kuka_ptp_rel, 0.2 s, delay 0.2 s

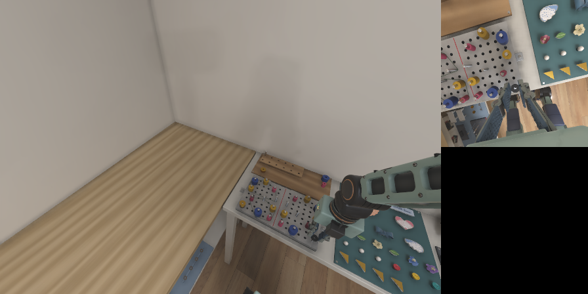R joints 10 13 23 138 -13 25 18, 363 68 59, 10 1 -99, 11 -99 0, 21. Torso joints 309. Base. Camera -12 185 647, 60 45 -66, 60 -80 0

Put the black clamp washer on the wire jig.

PTP_REL {A1 -0.21, A2 0.15, A3 -0.11, A4 -0.01, A5 -0.19, A6 -0.12, A7 0.27}
GRIP(15.0)
